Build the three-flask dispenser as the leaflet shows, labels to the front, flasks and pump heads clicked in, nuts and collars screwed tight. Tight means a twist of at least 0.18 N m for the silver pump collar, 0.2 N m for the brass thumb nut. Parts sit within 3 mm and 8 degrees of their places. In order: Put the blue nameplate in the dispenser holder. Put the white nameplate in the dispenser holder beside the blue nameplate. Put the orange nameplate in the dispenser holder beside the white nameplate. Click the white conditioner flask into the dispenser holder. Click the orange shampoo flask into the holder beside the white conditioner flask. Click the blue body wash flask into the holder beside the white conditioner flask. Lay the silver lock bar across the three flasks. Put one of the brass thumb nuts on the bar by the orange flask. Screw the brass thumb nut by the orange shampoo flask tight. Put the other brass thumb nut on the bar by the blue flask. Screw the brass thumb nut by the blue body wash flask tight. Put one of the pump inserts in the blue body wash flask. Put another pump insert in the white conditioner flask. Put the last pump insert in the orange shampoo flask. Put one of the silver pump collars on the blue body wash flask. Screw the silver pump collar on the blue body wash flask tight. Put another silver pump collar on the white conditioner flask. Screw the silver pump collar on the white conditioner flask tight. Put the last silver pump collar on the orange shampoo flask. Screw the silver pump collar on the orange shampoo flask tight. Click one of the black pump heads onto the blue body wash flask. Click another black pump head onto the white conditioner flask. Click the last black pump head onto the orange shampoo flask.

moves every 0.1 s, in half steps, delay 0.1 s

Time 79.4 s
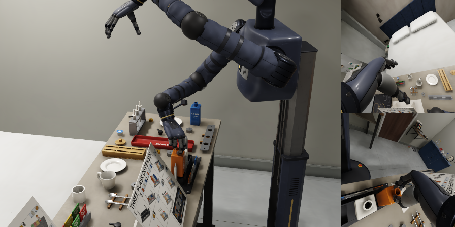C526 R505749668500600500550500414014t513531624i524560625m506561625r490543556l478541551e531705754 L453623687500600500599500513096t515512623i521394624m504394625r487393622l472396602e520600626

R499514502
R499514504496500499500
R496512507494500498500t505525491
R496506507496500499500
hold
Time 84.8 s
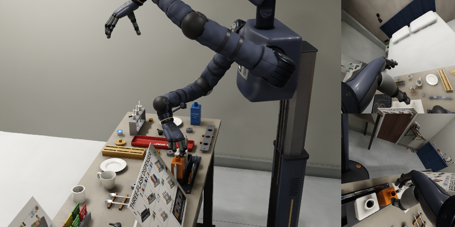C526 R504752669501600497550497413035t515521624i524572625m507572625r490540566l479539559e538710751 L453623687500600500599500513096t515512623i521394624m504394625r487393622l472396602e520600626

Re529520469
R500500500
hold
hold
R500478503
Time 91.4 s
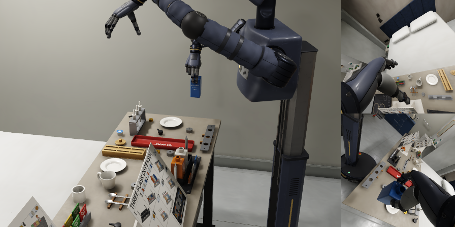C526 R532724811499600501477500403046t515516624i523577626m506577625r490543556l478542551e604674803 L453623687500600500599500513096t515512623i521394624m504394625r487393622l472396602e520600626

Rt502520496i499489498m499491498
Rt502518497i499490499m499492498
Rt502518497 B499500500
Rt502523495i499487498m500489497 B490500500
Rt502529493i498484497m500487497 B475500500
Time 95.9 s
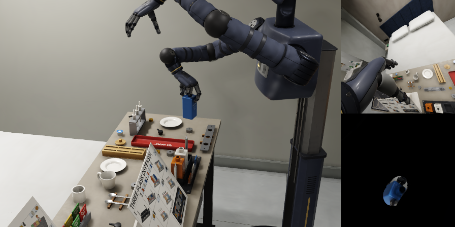C526 R519713723500600500590500455046t515516624i524577625m507577625r490543556l478542551e547679787 L472623689500600500599500513096t515512623i521394624m504394625r487393622l472396602e540600628

R476536430500474500500t501525495i499487498e438470440
R481558448e463478461
R487574468t502525495e485502471
R493584484e502524479
R501590493e509532484
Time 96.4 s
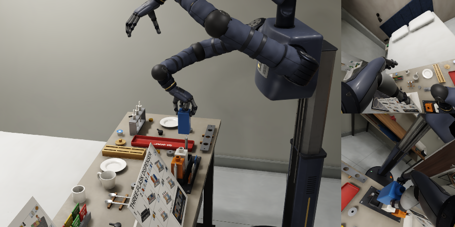C526 R513725706501600501598500478046t515516624i524577626m507577625r490543556l478542551e532674771 L473623689500600500599500513096t515512623i521394624m504394625r487393622l472396602e540600628

R501588498
R500586500
R502576501499500502500
R501558498
R500534500
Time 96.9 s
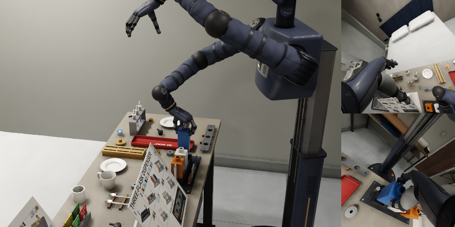C526 R512747705501600500597499478046t515516624i524577626m507577625r490543556l478542551e534683766 L473623689500600500599500513096t515512623i521394624m504394625r487393622l472396602e540600628

hold
hold
hold
R500500500
hold
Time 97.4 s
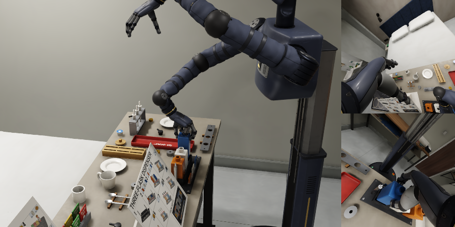C526 R512753705500600500597500478046t515516624i524577626m507577625r490543556l478542551e535684765 L473623689500600500599500513096t515512623i521394624m504394625r487393622l472396602e540600628

R501504498500502500500
R504508498500504500500
R503512500
R500512500
R500512500t503525495m499490498
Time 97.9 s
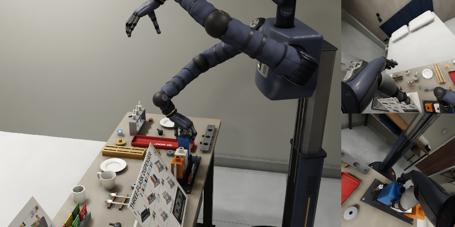C526 R513756705500600500597500476046t515516624i524577626m507577625r490543556l478542551e535685765 L473623689500600500599500513096t515512623i521394624m504394625r487393622l472396602e540600628

R500514500
R502514501
R502512501
R500508500
R500502500
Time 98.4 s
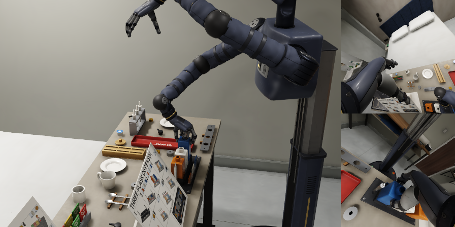C526 R513759705500600500597500476046t515516624i524577626m507577626r490543556l478542551e536687763 L473623689500600500599500513096t515512623i521394624m504394625r487393622l472396602e540600628

hold
hold
R500510500
R500522500
R500526500
R500526500
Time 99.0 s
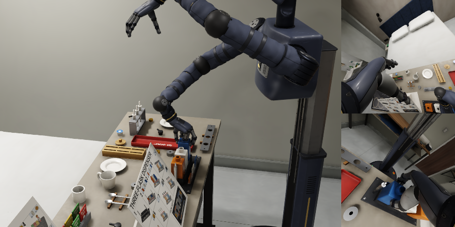C526 R513762706500600500597500476046t515516624i524577626m507577626r490543556l478542551e536688762 L473623689500600500599500513096t515512623i521394624m504394625r487393622l472396602e540600628

R500524500
R502520501
R502522501t503526494i498485497m499488497
R502528501t503529494i498484497m499487497
R500528503t502531492m499486496
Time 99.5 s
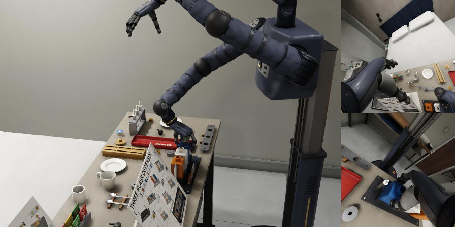C526 R513766705500600499597500476046t515516624i524577625m506577625r490543556l478542551e537689760 L473623689500600500599500513096t515512623i521394624m504394625r487393622l472396602e540600628

Rt502536490i499482496m500484495
Rt503537489
Rt503538489i498481496m499483496
R500522503
R500514503
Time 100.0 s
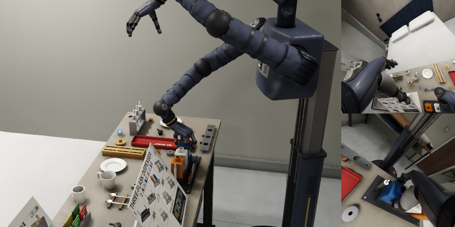C526 R513766705500600499597500476045t516516624i524577625m507577624r490543556l478542551e537689760 L473623689500600500599500513096t515512623i521394624m504394625r487393622l472396602e540600628

R502508501t503535490i499482497m500484496
R500500500t502533491i499483497m500485496
R500496500t502530493i499485498m500487497
R502494501t502528494
Rt502526494i499486497m499488497
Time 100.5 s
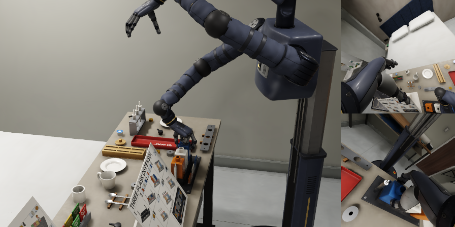C526 R513766705500600500597500476046t515516624i524577625m506577625r490543556l478542551e537689761 L472623689500600500599500513096t515512623i521394624m504394625r487393622l472396602e540600628

R500496500t502524495i499487498m500489497
Rt501522496i499489498m500490498
Rt501516498i499492499m500493499
R500498500t500506500i500497500m500497500
R500500500t500499500i500501500m500501500
Rt500498500i500502500m500502500
Rt500497500i500503500m500503500
Rt500496500i500504500m500504500
Rt500492500i500508500m500508500r500498504l500499501
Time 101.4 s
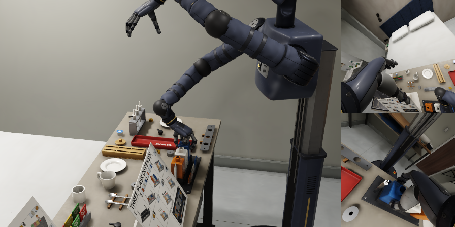C526 R513766706500600500597500476052t515513625i524580626m506580626r490543556l478542551e537689761 L473623689500600500599500513096t515512623i521394624m504394625r487393622l472396602e540600628

Rt500494500i500505500m500505500r500499503l500498505
Rt500497500r500498507l500499504
Rl500499503
Rr500500504l500500502
R500498500r500500502
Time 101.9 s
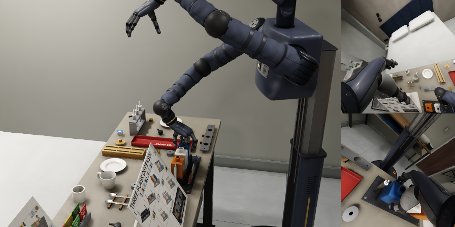C526 R513766706500600500597500476064t515507625i524586626m507586626r490540563l478540556e537689761 L473623689500600500599500513096t515512623i521394624m504394625r487393622l472396602e540600628

R500482500r500500502l501500502
R502460501e494480519
R503438505r500500502l500500502e493472530
R508430512498504499500t500503500i500497500m500496500l500499502e498472540
R515450526498518499500
